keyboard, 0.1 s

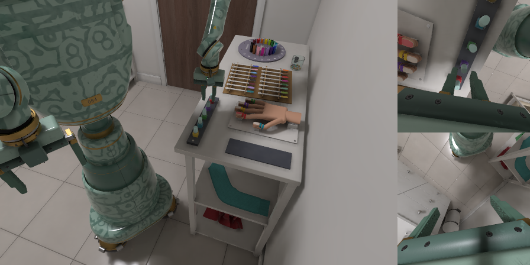R -311 427 293, 0 100 0, 81 0 59, 110. L 38 607 776, 0 100 0, -98 0 20, 28. Base. Camera 1486, 0 72 69, 100 0 0

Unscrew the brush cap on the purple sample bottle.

-
